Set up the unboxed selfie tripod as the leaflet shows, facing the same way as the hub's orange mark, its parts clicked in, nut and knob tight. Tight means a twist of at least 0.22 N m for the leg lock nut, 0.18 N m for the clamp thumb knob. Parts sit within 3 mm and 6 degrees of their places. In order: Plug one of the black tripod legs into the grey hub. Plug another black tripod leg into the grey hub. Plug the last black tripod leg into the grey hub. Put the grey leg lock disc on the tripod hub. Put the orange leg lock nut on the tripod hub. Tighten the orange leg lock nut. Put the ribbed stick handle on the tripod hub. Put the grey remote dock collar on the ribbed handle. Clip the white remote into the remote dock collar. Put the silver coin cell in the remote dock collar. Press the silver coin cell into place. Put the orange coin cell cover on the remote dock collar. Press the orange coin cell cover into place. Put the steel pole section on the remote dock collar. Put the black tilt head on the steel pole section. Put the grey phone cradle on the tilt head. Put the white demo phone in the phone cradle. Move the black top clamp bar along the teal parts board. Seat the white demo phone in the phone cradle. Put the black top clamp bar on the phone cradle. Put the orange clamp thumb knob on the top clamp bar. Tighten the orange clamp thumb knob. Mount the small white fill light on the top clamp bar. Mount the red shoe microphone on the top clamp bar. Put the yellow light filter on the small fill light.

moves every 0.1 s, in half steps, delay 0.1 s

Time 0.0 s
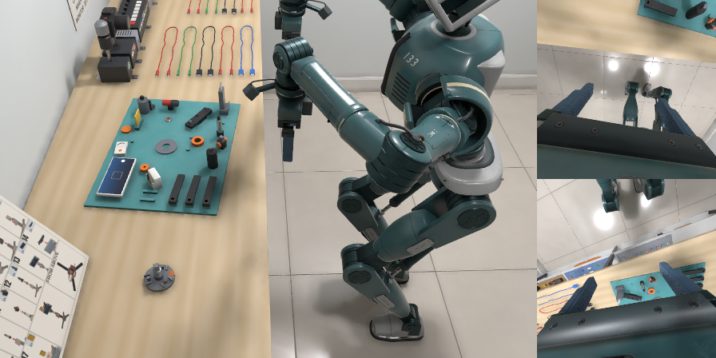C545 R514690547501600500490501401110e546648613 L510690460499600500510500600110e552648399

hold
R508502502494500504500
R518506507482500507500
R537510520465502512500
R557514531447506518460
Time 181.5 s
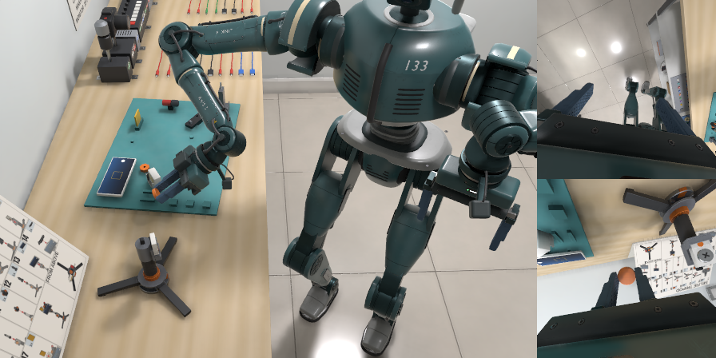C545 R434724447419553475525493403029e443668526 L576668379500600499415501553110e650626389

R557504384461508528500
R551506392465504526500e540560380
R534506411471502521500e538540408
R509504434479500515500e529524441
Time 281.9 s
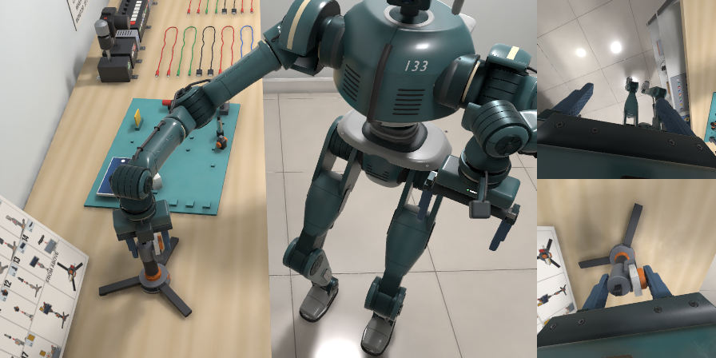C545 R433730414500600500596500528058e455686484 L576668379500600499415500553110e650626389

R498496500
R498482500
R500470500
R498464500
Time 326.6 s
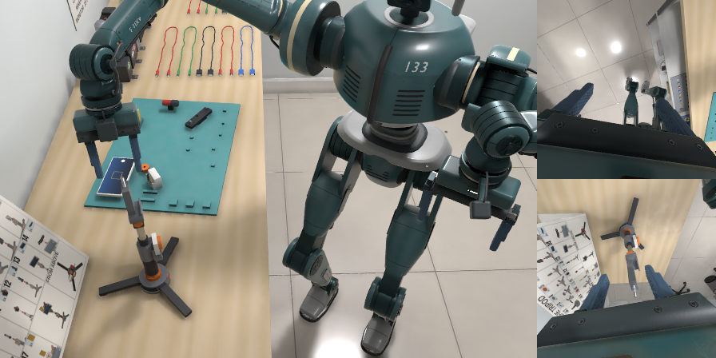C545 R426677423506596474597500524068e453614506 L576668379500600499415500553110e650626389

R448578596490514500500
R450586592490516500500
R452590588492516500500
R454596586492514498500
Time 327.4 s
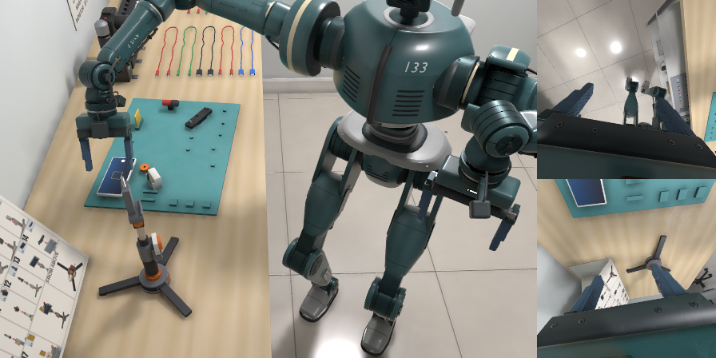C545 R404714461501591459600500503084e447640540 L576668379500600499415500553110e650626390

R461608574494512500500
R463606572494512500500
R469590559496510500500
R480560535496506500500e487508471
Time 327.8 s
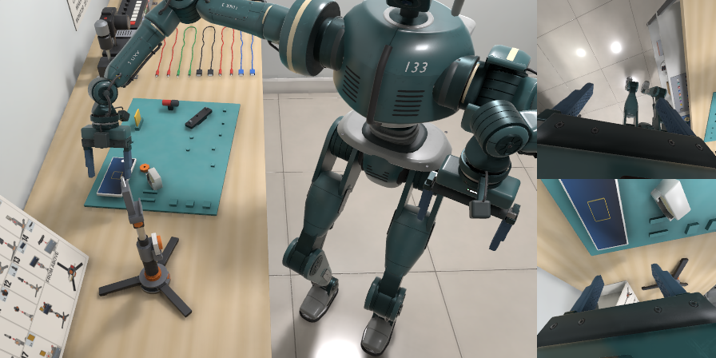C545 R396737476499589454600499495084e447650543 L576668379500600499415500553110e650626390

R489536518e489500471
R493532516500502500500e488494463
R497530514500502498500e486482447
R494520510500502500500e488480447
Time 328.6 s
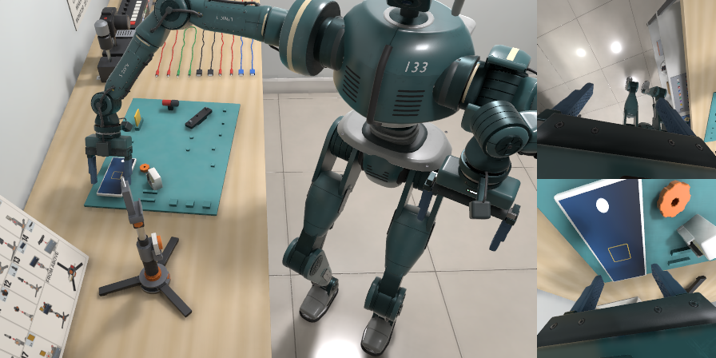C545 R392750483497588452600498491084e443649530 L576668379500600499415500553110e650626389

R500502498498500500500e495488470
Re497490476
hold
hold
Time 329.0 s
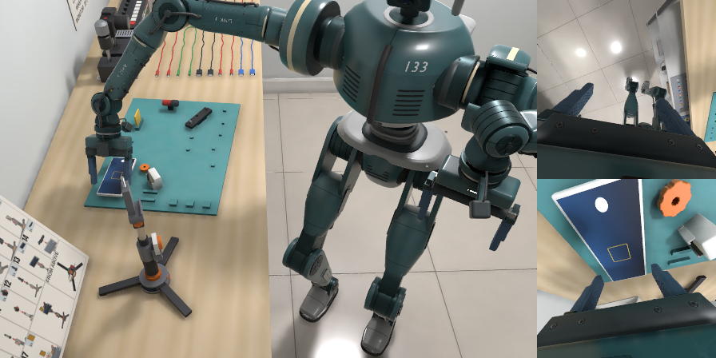C545 R392750483497587451600498491084e442647526 L576668379500600499415500553110e650626389

hold
L500502500
R500510500e500508500 L500510500e500510500
R500522502e500520500 L500522500e500522500
R500528500e500526500 L500526500e500528500
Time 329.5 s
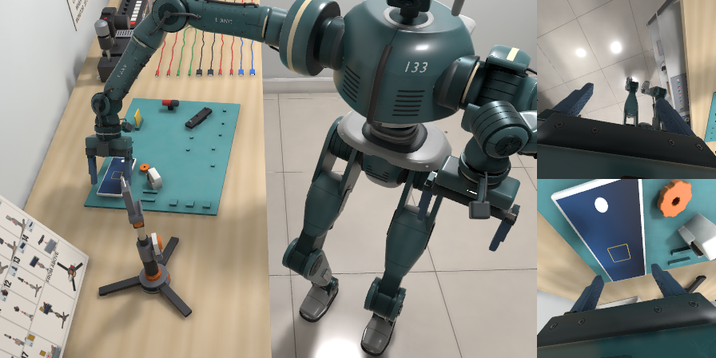C545 R392751483497587451600498491084e442649526 L576670379500600499415500553110e650628389

R500520500e500518500 L500518500e500520500
R500508500e500508498
hold
hold
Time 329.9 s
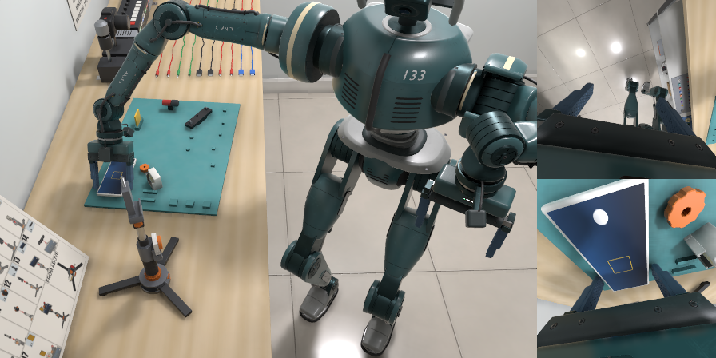C545 R392755483497587451600498491084e442652526 L576673379500600499415500553110e650631389

hold
hold
R496498500500502502500
R492496500500502502460
R494496500500500502460e498496490
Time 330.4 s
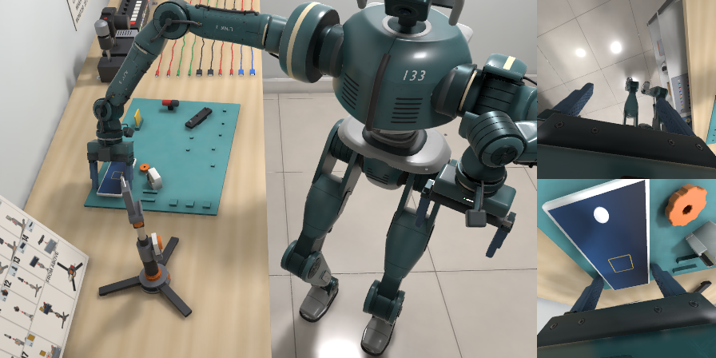C545 R392754483496587451600499490084e442651526 L576673379500600499415500553110e650631389

R498498500500500500460e498496490
R500500500502500500460
R500500500500500500490
R500500500500500500490
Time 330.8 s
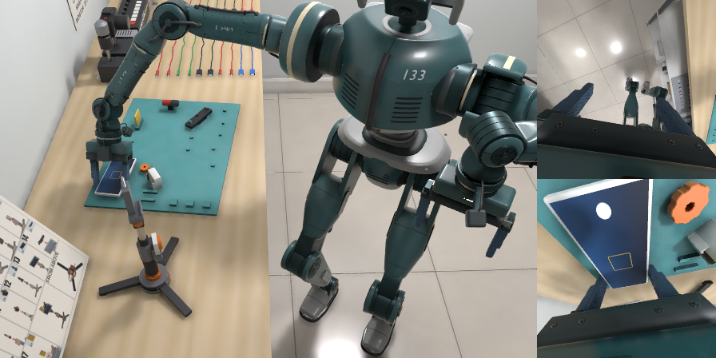C545 R391754483496588452600500490070e442651524 L576673379500600499415501553110e650631389

R500500500500500500490
hold
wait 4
R502492498
R504480496
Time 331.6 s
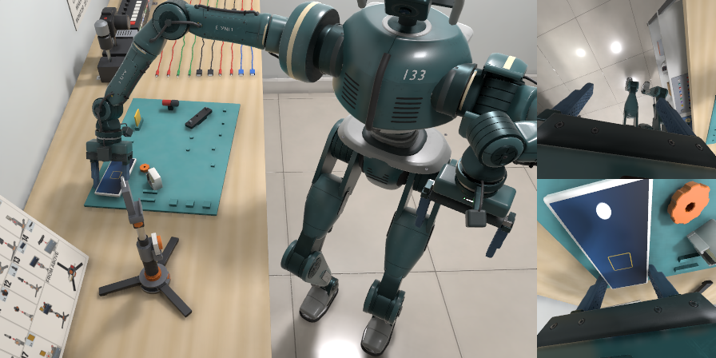C545 R391754483496587451600500490070e442651524 L576673379500600499415500553110e650631389

R507458486498498502500
R511436472496496506500
R520416451493492514500
R529404435491490520500
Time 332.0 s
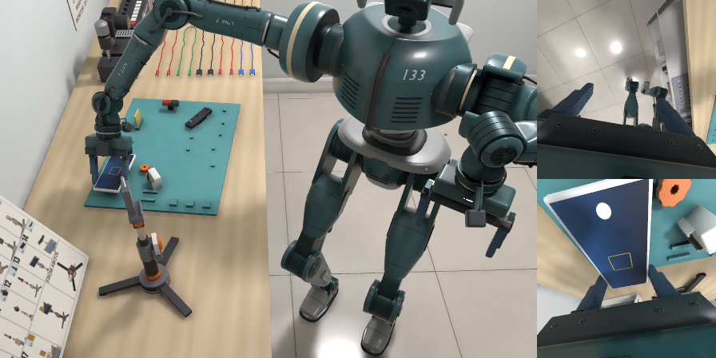C545 R393746480494586450600502492070e444644526 L576673379500600499415501553110e650631389

R538398424489490524500
R542396420489488526500
R546394420489488528500
R550396422489488530500
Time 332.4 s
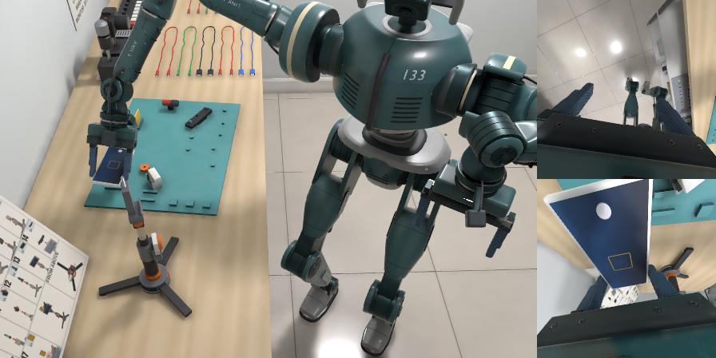C545 R400725465484581443598518498070e450627530 L576673379500600499415501553110e650631389

R555396424486488533500
R559398427488488536500
R563398427488490538500
R567402427488490542500
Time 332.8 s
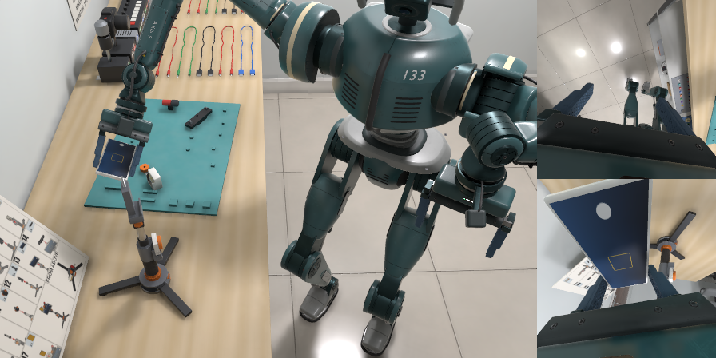C545 R412703450471570435591541503070e458615534 L576673379500600499415501553110e650631389

R571406427490490546500
R575410425490492550500
R576420421491494556500e500486458
R572432419493496562500e477510441
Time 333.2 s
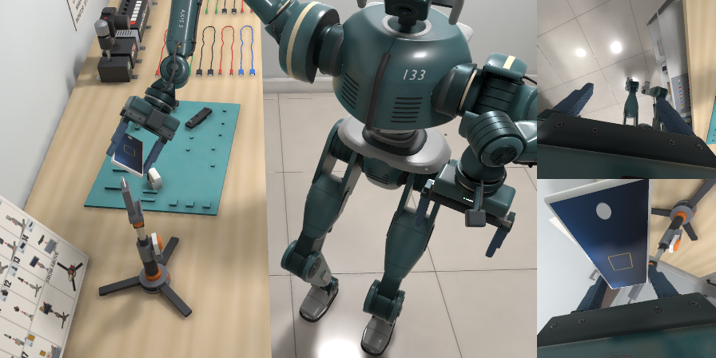C545 R427683434455552428572569505070e463608531 L576673379500600499415501553110e650631389

R560452417495498568500e462528406
R546472412495502570500e462540372
R528496413495504564500e466556358
R512516422498506554500e470572374
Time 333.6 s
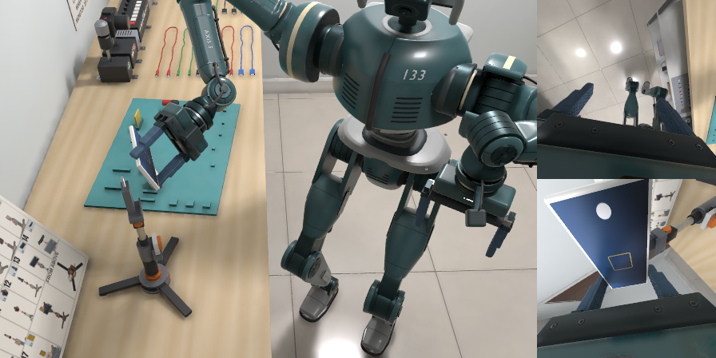C545 R440673416438523425531595503070e457611512 L576673379500600499415501553110e650631389

R494530446498504536500e476572415
R481536467499504522500e480562453
R481528485e483546483
R486518495e486528501 L500500500
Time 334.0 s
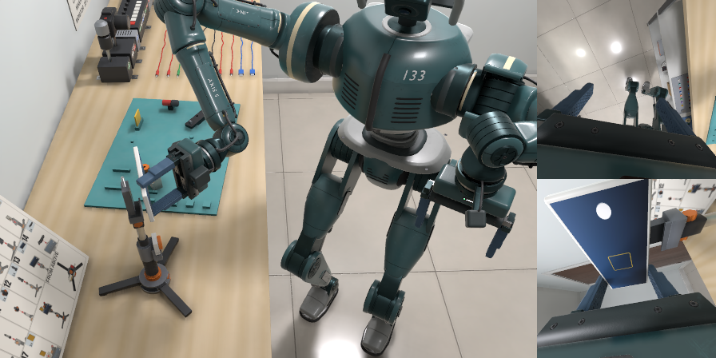C545 R441678403431502427503600501070e452626492 L576673379500600499415501553110e650631389

R492506500
R496502500
hold
hold
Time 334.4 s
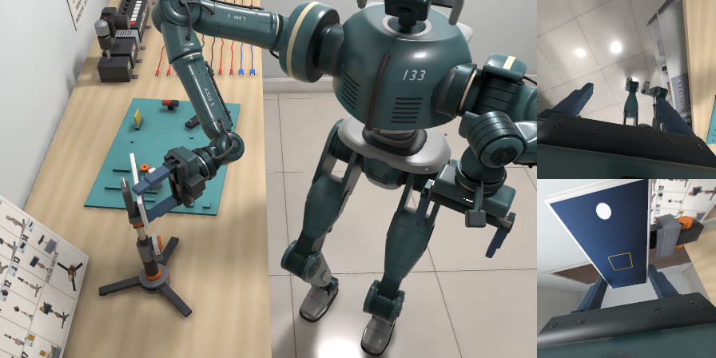C545 R439681402431502427502600501070e450630492 L576673379500600499415500553110e650631389

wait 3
R498500500500500502500
R494502500502500502500
R490506500502500502500
R490506500502500502500
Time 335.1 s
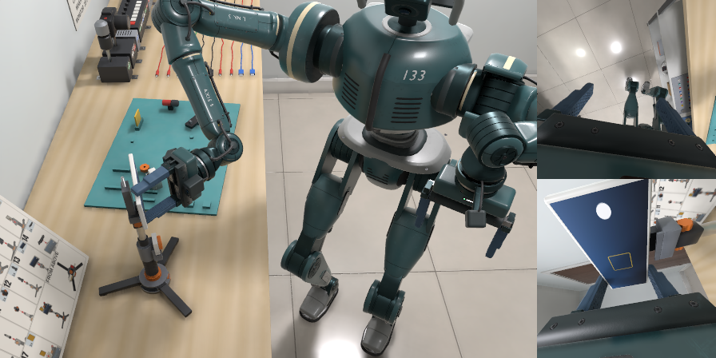C545 R438681402431502427501600501070e450630492 L576673379500600499415500553110e650631389

R490506500502500504500
R490504498504500504500
R490504498
R494506500
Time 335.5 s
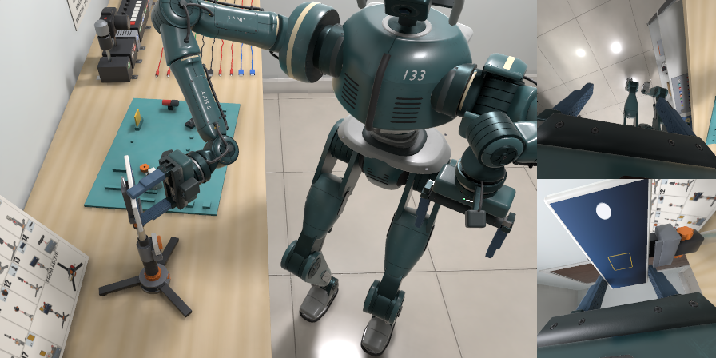C545 R436683402431501427499600503070e450630491 L576673379500600499415501553110e650631389

R498510502
R498510500
R500510500
R500508500
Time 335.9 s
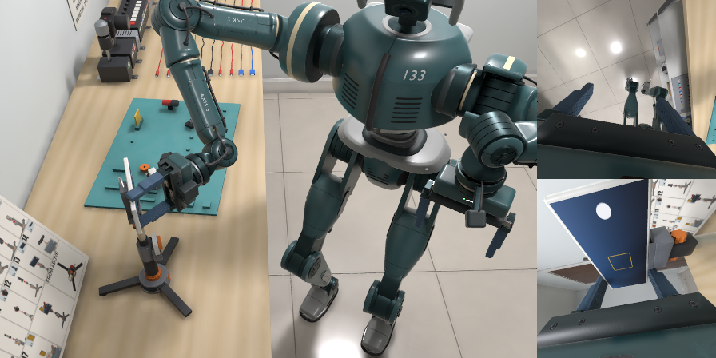C545 R435685402431502427499600503070e450631491 L576673379500600499415500553110e650631389

R500508500
hold
R500504500
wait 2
R500500500500500500500
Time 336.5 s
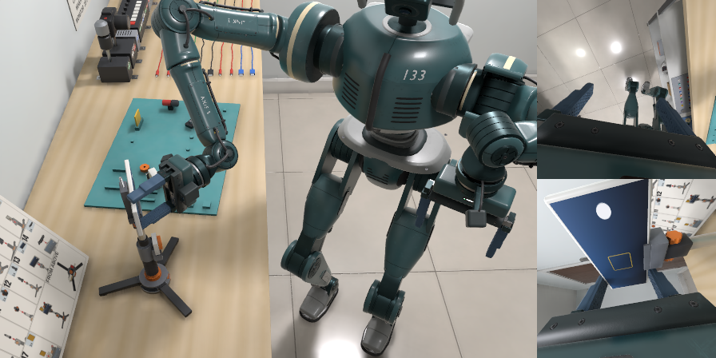C545 R435686402431501428498600503070e450632490 L576673379500600499415500553110e650631389

hold
hold
hold
R500500500500500500512
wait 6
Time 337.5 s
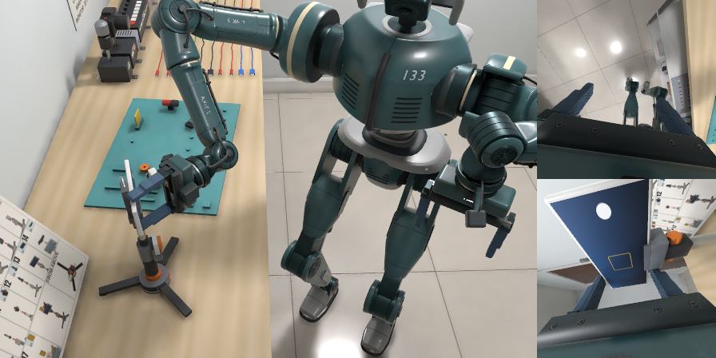C545 R435686402431501428498600503082e450632490 L576673379500600499415500553110e650631389

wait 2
R506502506
R513504517
R520506535506500500500
R520510555512498501460
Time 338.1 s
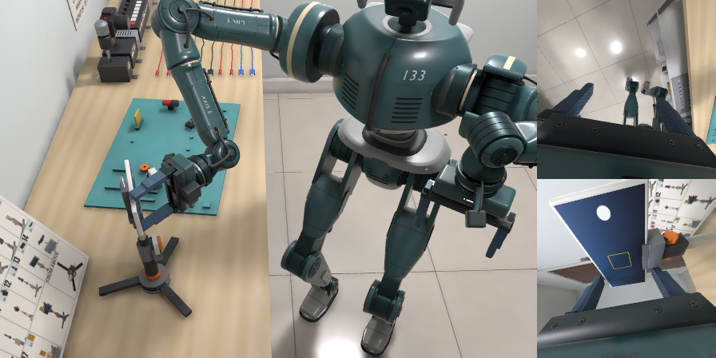C545 R437686404431501428498600503082e450632491 L576673379500600499415500553110e650631389

R504520580524496501500
R489530600536496502500
R477538613546492500500e505462614
R473542619552488500500e520454623
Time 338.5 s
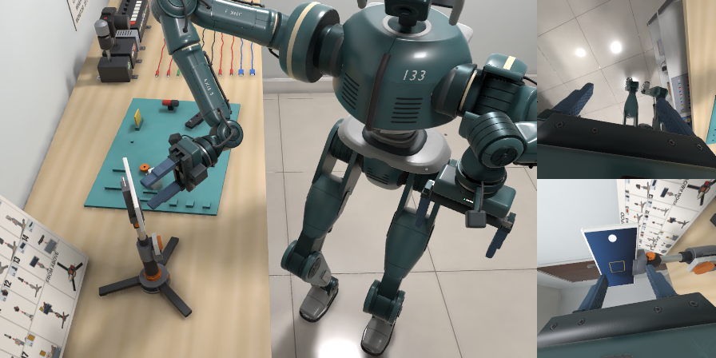C545 R438690420433513427497598520062e448629505 L576673379500600499415500553110e650631389

R474544621554486500500e535446612
R476544621554484500500e552434584
R478542623554480500500e563426559
R478542631554478500500e565436559
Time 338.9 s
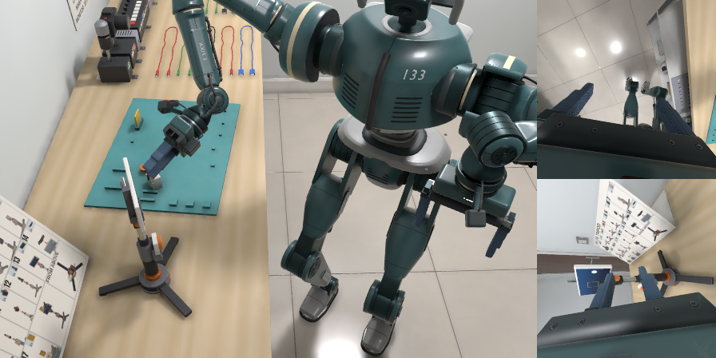C545 R432699445440540431492583555042e454618527 L576673379500600499415500553110e650631389

R482542635554476500500e563454561
R486542635552472500500e557466557
R492542636552470498500e552478554
R498542638550468496500e547492562
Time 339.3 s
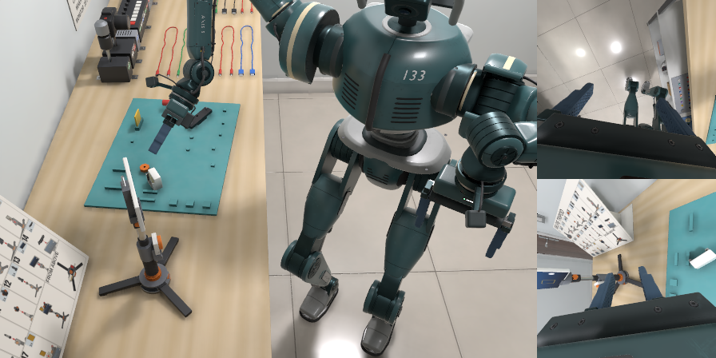C545 R429708473452564440479558579042e467608541 L576673379500600499415500553110e650631389

R502542636548468496500e545512574
R506544640546466496500e546528586
R512546637544464494500e546540586
R516546637542466492500e543540572
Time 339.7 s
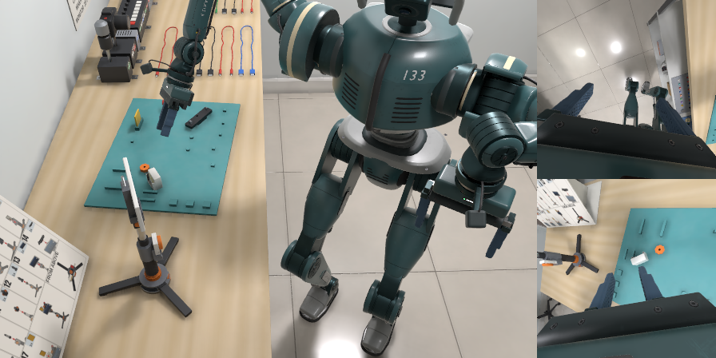C545 R430717502467583456460530587042e477610557 L576673379500600499415500553110e650631389

R522546637541466490500e536532552
R528546635539466490500e526524535
R532548634535466490500e517518525
R536550632533468487500e507516516
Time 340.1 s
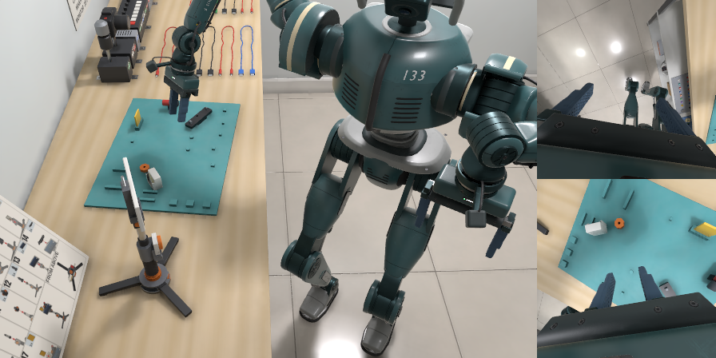C545 R436729533484596477437508577042e486619572 L576673379500600499415500553110e650631389

R540552628531470485500
R540552622529470485500
R536550600523476489500
R529546575516482491500
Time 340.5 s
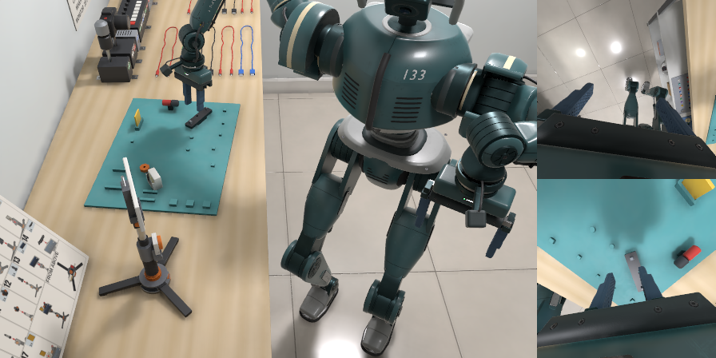C545 R444739556496600492423502564042e486622574 L576673379500600499415500553110e650631389

R516534545510490494500
R505522522
R502510508
R500504502502500500500
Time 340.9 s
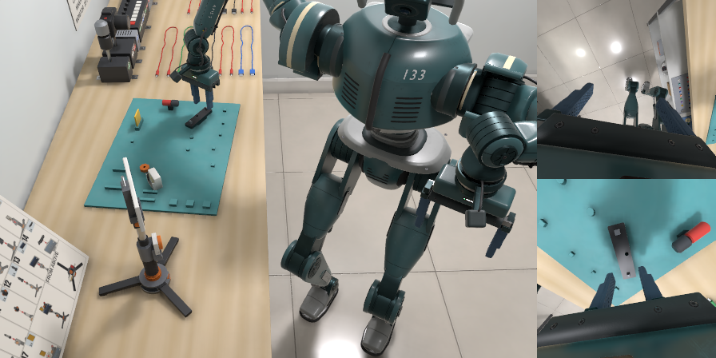C545 R448746567501600500417501556042e482625574 L576673379500600499415500553110e650631389

R500500500
hold
hold
hold
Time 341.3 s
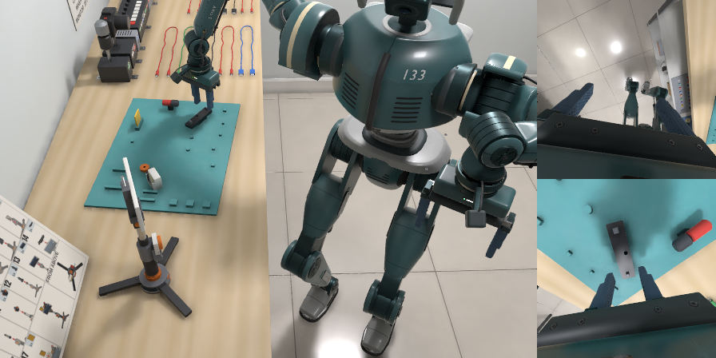C545 R448747568501600501417500556042e481625573 L576673379500600499415500553110e650631389

R500510500
R502520502498498500500
R502530502
R502532502
R502526502
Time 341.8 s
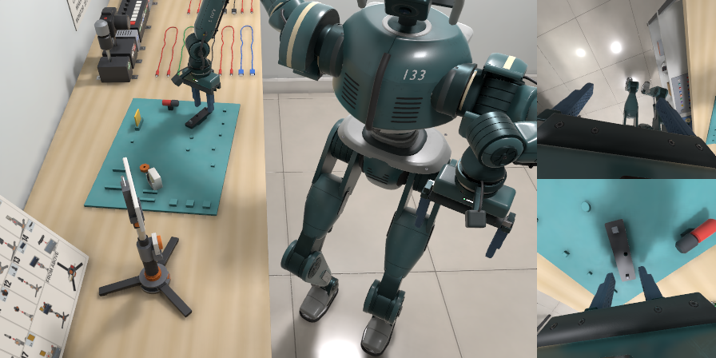C545 R448751568501600500417501556042e479629573 L576673379500600499415500553110e650631389

R502516502
R500508500
hold
hold
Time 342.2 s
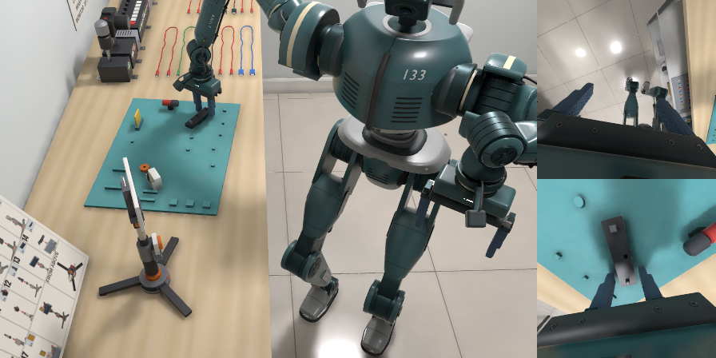C545 R448754568501600500417501556042e477631573 L576673379500600499415500553110e650631389

R500500500500500500460
R500500500500500500460
R500500500500500500463
hold
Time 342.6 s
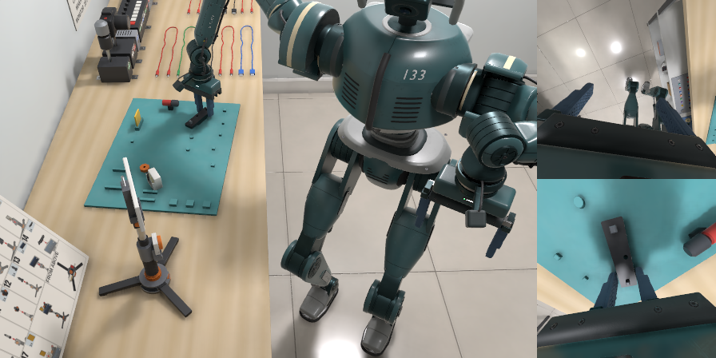C545 R448755568501600500417501556028e477631573 L576673379500600499415500553110e650631389

hold
hold
R500490500
R500478498
R499458486500498500500e524472501
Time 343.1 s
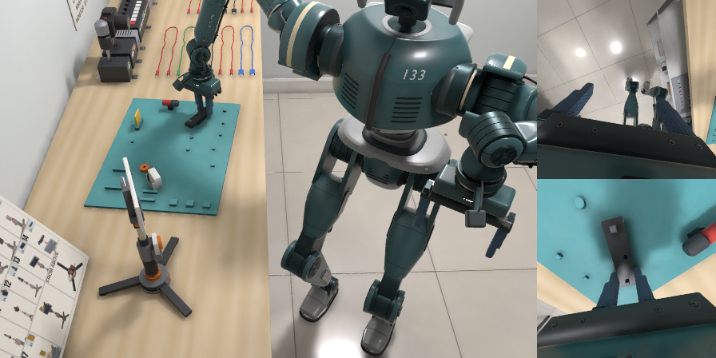C545 R448753568501600500417501556027e477630573 L576673379500600499415501553110e650631389

R497440468500494500500e530460497
R497424444500490500500
R494416420500486500500
R492414404500482500500
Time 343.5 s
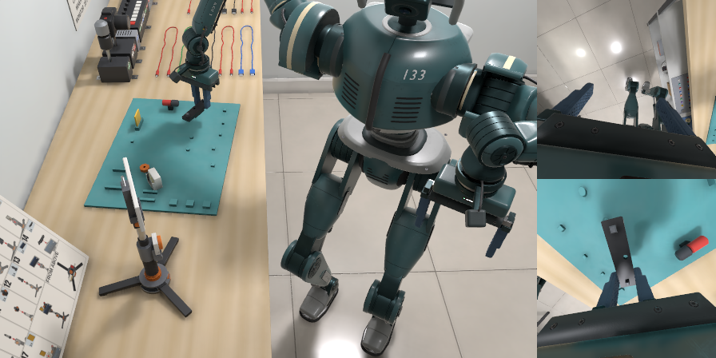C545 R447739559500600500414500551027e483622572 L576673379500600499415501553110e650631389

R493416398498482498500
R493416394498482498500
R493418392498482500500
R491420389498480500500
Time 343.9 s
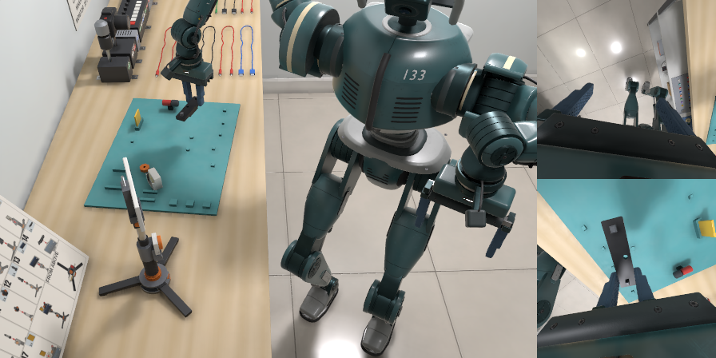C545 R446721537501600501408500539027e487612567 L576673379500600499415501553110e650631389

R491422387498480500500e490500494
R491422385498480498500e476522505
R491424385498480500500e460526496
R491426383498480500500
